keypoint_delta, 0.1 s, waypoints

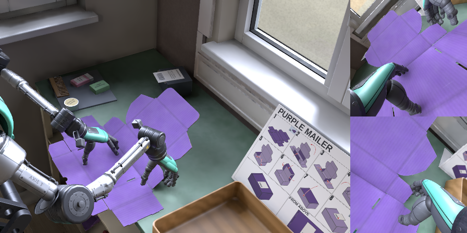R -15 1100 1046, -32 93 -16, 78 35 52, 70, tips 15 4 125, 21 89 125, 4 89 125, -12 90 122, -27 91 108. L -208 1125 1173, 2 100 1, -88 2 -48, 96, tips 15 9 123, 21 -106 124, 4 -106 125, -13 -107 122, -28 -104 102. Base. Camera 1141, 3 62 78, 100 -5 0

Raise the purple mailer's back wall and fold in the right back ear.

R487482475502511532494495537t500501500i500499500m500500500r500501500l500500500 L500509500502496502483503492t500498501m500507502 B500500500
